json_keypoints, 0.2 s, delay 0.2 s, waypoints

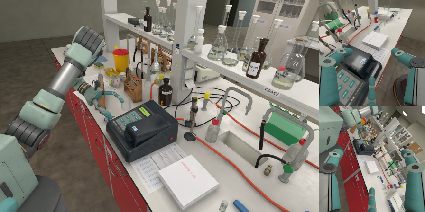R 317 -103 1424, -1 95 -30, 98 7 18, 142, tips 0 -82 147, 71 41 147, -71 41 147. L 195 529 1189, 86 -16 -47, 2 -93 36, 101, tips 0 59 147, 51 -29 146, -51 -29 146. Camera 526 -158 1723, -13 82 -56, 98 19 5
{"right": {"points": [318.2, -217.4, 1460.2, 237.4, -108.4, 1409.5, 396.5, -97.5, 1438.8], "thumb": [0.0, -81.8, 146.7], "index": [70.7, 40.8, 146.8], "middle": [-70.7, 40.8, 146.7]}, "left": {"points": [91.4, 548.6, 1246.3, 196.4, 472.5, 1210.9, 194.0, 585.5, 1167.7], "thumb": [0.0, 58.6, 146.5], "index": [50.6, -29.3, 146.5], "middle": [-50.5, -29.3, 146.5]}}

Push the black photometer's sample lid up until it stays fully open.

{"right": {"points": [317.3, -218.1, 1460.0, 236.6, -109.1, 1409.3, 395.6, -98.2, 1438.8]}, "left": {"points": [125.3, 575.2, 1153.5, 216.4, 480.9, 1124.7, 232.6, 588.7, 1073.9], "thumb": [0.0, 59.3, 147.5], "index": [50.4, -29.3, 146.2], "middle": [-50.3, -29.3, 146.2]}}
